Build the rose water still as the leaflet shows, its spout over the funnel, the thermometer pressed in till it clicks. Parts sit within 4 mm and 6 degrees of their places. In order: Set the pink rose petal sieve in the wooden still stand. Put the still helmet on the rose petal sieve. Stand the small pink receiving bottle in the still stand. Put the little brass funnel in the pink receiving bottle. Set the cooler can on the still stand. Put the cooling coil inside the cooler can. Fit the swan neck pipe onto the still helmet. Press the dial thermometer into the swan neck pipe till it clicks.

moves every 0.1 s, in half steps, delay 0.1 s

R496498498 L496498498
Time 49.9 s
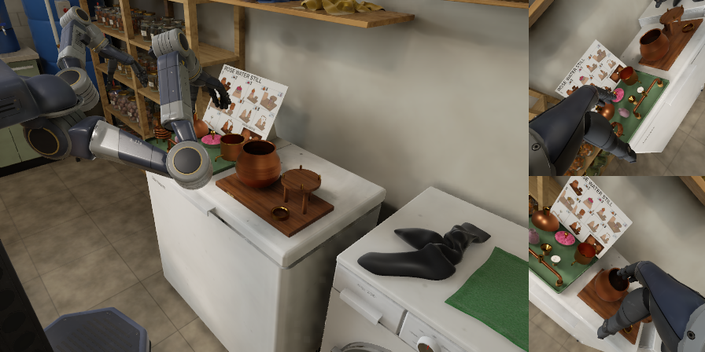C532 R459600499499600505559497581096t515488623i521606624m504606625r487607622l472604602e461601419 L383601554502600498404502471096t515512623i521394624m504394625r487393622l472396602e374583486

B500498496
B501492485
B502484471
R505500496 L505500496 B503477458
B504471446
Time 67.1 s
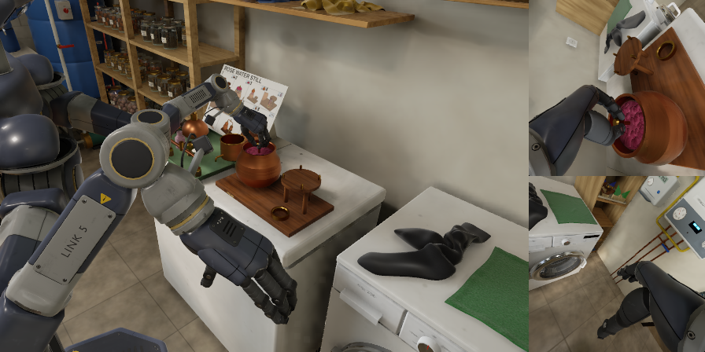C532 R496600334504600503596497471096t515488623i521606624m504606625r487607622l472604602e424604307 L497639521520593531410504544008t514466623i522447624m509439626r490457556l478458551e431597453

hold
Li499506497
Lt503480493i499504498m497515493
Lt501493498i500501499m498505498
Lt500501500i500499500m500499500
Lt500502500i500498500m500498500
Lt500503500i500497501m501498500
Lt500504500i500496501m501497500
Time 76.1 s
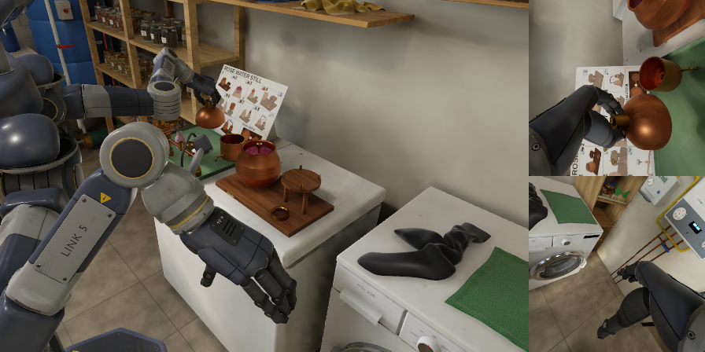C532 R496600335504600502596497471096t515488623i521606624m504606625r487607622l472604602e424604307 L451627584509585553401500517022t516473624i524436626m506437625r490457556l478458551e432592489

L557462421e514488428
L557464421e510490428
L557464420498500499500e505488423
L557464420e502490430
L557468420497500501500e498494433
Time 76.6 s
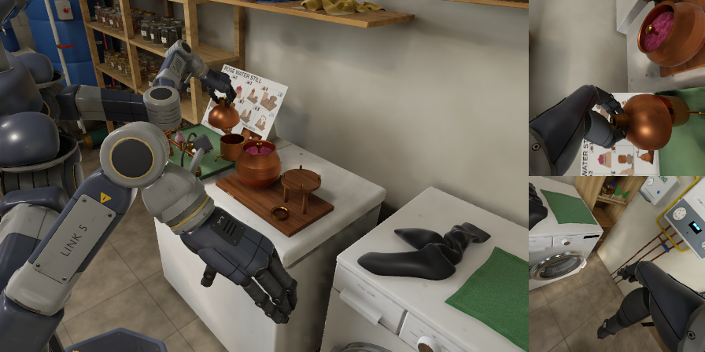C532 R496600335504600503596497471096t515488623i521606624m504606625r487607622l472604602e424604307 L468617562508585551401500516022t516473624i524436626m506437625r490457556l478458551e434589469

L557468420e495494438
L558470418498500499500e492492439
L558476418498500499500e490494442
L558480418t501469488e489498446
L558486418498500499500
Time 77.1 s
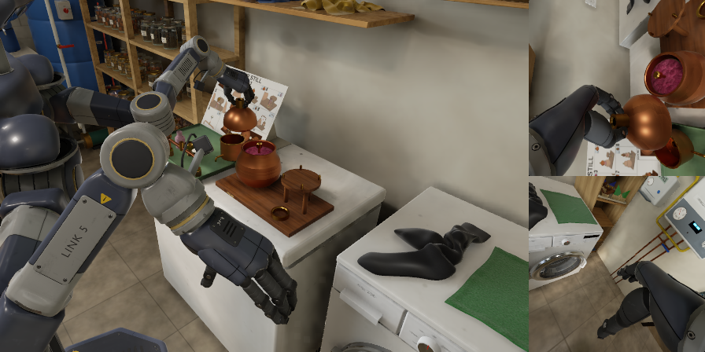C532 R496600334504600503596497471096t515488623i521606624m504606625r487607622l472604602e424604307 L484610540508586550401500516022t516473624i524436626m506437625r490457556l478458551e432588452

L557498421
L547516435
L533530452e489520474
L516532475
L504528489
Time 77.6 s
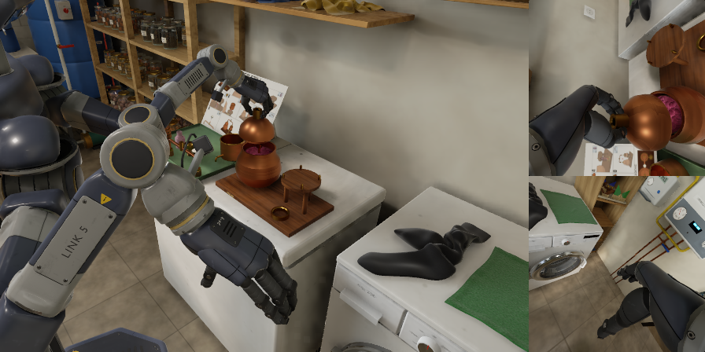C532 R496600334504600503596497471096t515488623i521606624m504606625r487607622l472604602e424604307 L498613522508587549401500516022t515473624i524436626m506436625r490457556l478458551e429592444

hold
L497502501
hold
hold
hold
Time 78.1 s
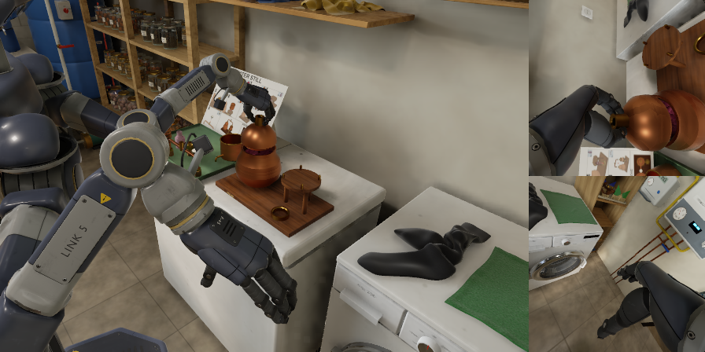C532 R496600335504600503596497471096t515488623i521606624m504606625r487607622l472604602e424604307 L498617522508587549401500516022t515473624i524436626m506436625r490457556l478458551e428594443

hold
L496496500
L495496502
hold
hold
hold
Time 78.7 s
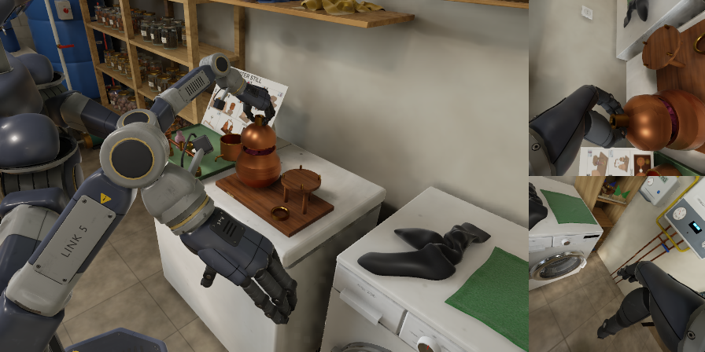C532 R496600334504600503596497471096t515488623i521606624m504606625r487607622l472604602e424604307 L498617522508587549401500516022t515473624i524436626m506436625r490457556l478458551e428594443

L496498500498500499500
L496500500
L495502502496500498500
L496506503496500495500
L496508503
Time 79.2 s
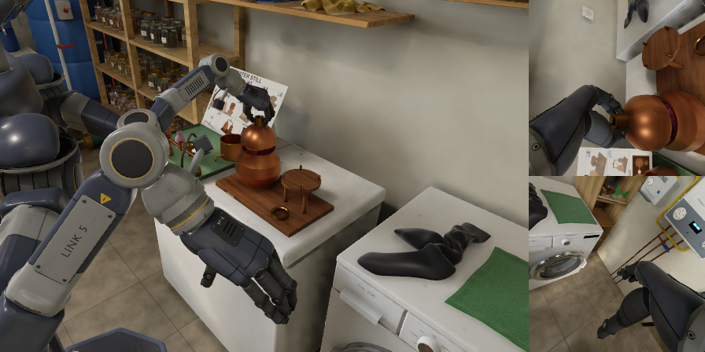C532 R496600334504600503596497471096t515488623i521606624m504606625r487607622l472604602e424604307 L498618522510588547401502516022t514473624i524436626m506436625r490457556l478458551e429594443

L496508500
L496508500t504469489i497517494
L498508499
L497508501
L497508501
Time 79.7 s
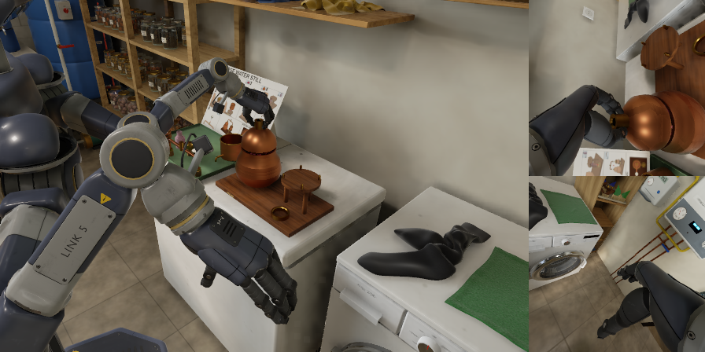C532 R496600334504600503596497471096t515488623i521606624m504606625r487607622l472604602e424604307 L498621522510588547401502516022t515473624i523436626m506436625r490457556l478458551e428596443

L496508500
L496508500
L497508501
hold
Lt503469488m500513495
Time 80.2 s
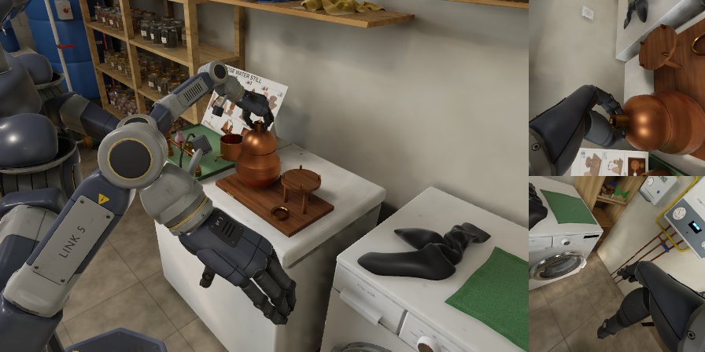C532 R496600334504600503596497471096t515488623i521606624m504606625r487607622l472604602e424604307 L497622521510588547401503516022t515474625i523437626m506437624r490457556l478458551e428597443

L499498502
hold
L498500504
hold
hold
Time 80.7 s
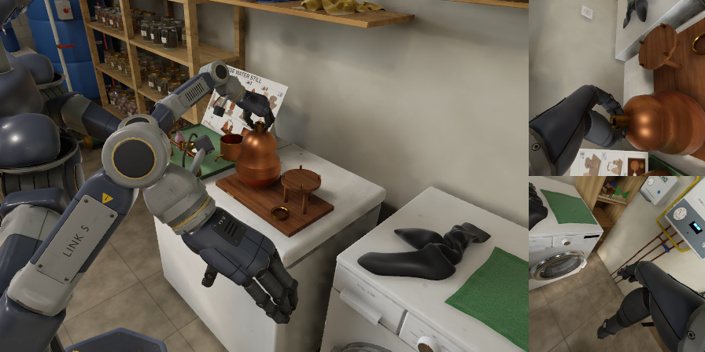C532 R496600335504600503596497471096t515488623i521606624m504606625r487607622l472604602e424604307 L498623522510588547401502516022t515473624i523437626m507436625r490457556l478458551e428597443

hold
Lt501480494i499511497m499509497
Lt500497499i500502499m500502499
Lt500501500i500499500m500499500
L497498501t500502500i499497500m500498500
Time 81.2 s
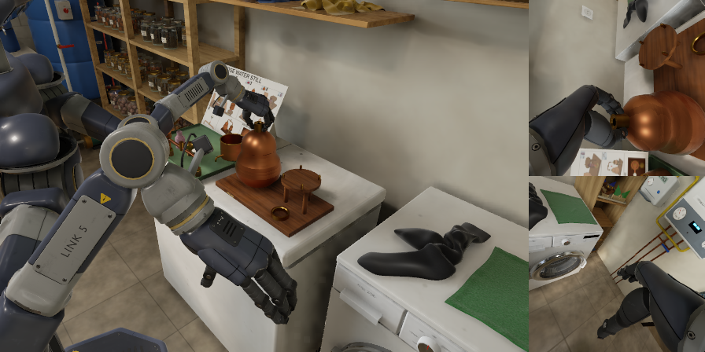C532 R496600335504600503596497471096t515488623i521606624m504606625r487607622l472604602e424604307 L498622522510588547401502516025t515475625i524436626m507435626r490457556l478458551e428597443

Lt500503500i499496500m500497500
Lt500505500i500493500m500494500r500501501l500501501
Lt500512500i500487500m500487500r500501502l501503503
Lt500518500i501481500m500480500r500502506l501503506
Li501483499m500483499r500501504l500501504
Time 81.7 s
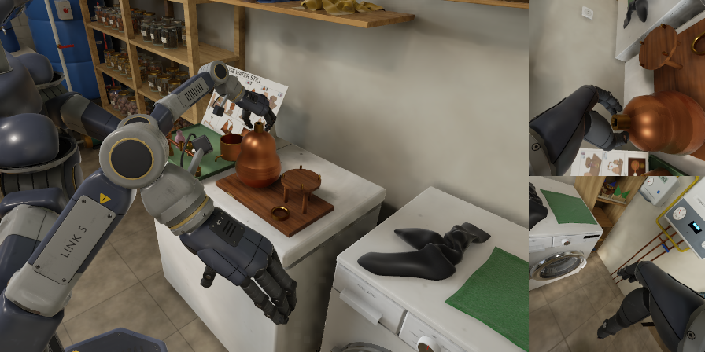C532 R496600334504600503596497471096t515488623i521606624m504606625r487607622l472604602e424604307 L498622522510588547401503516052t515487625i523421626m507421626r490458558l479461554e428597443

Lr500501507l500500502
Lr500501505l500500502
Li500499500r500501503
Lr500500502
Lr500500501l501500502
Le501514507
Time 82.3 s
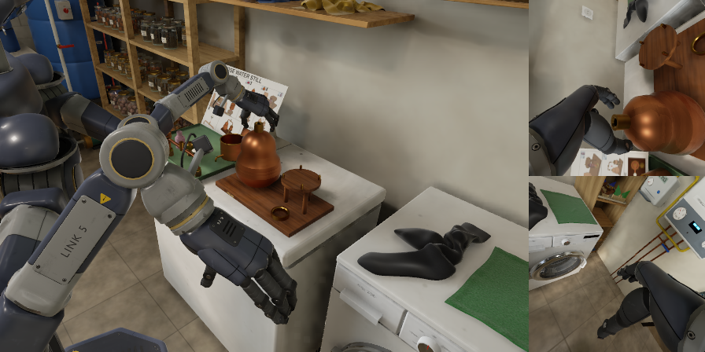C532 R496600334504600503596497471096t515488623i521606624m504606625r487607622l472604602e424604307 L498622522510588547401503516071t515496625i524410625m507411625r490460566l478461558e428597443

Le499540518
Ll500500501e497562530
Le495566538
Le495560543
Le492558548
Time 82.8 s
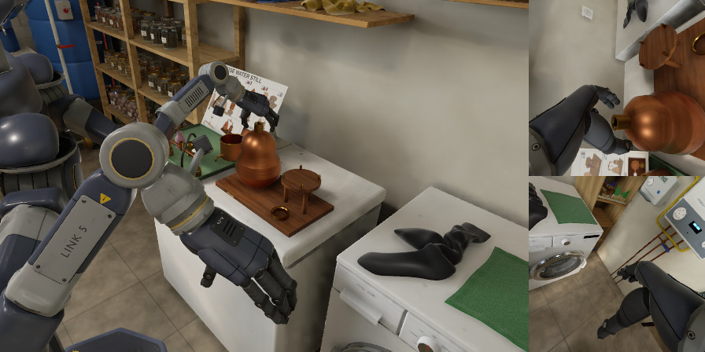C532 R496600335504600503596497471096t515488623i521606624m504606625r487607622l472604602e424604307 L498622522510588547401502516071t515496625i524410625m507411625r490460566l479461560e427612451

Le490554552
Le489548553
L497500501498500499500e488542555
Le486538559
Le486532559
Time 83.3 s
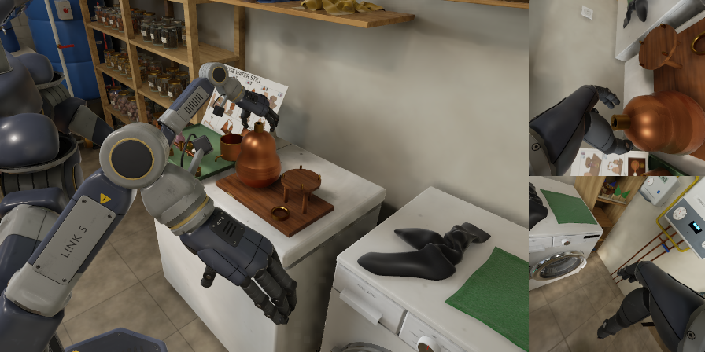C532 R496600334504600503596497471096t515488623i521606624m504606625r487607622l472604602e424604307 L498622522510588547401503516071t515496625i524410625m507411625r490460566l479461560e424625466

Le485528560
Le485522560
Le484518559
Le483512561
Le483508561
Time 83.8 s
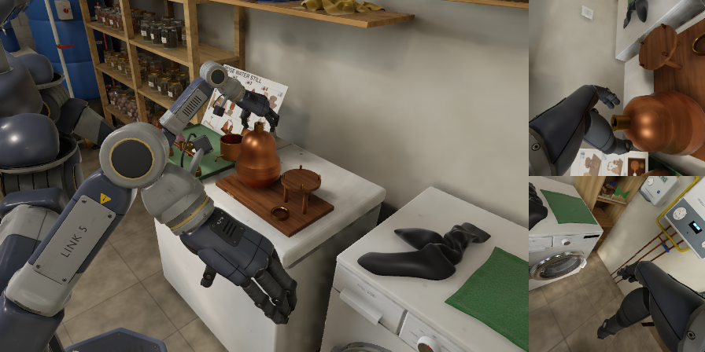C532 R496600334504600503596497471096t515488623i521606624m504606625r487607622l472604602e424604307 L498622522510588547401502516071t515496625i524410625m507411625r490460566l479461560e419631482

Le483504561
Le481500560
Le481496560
L496498500e481492560
Le482486558
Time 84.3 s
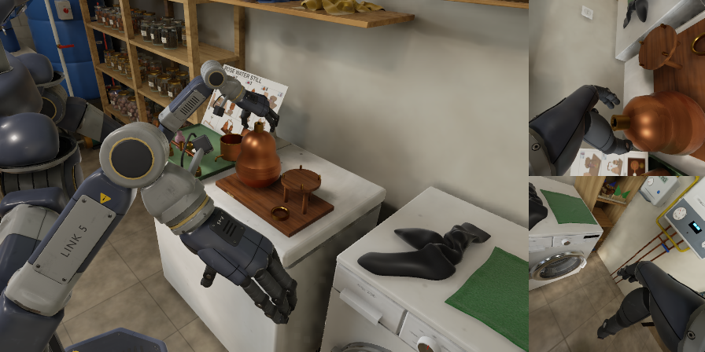C532 R496600334504600503596497471096t515488623i521606624m504606625r487607622l472604602e424604307 L498622522510588547401503516071t515496625i524410625m507411625r490460566l479461560e414631498

L497498501e482482558
Le480478557
Le480472557
Le480466557
Le479464555
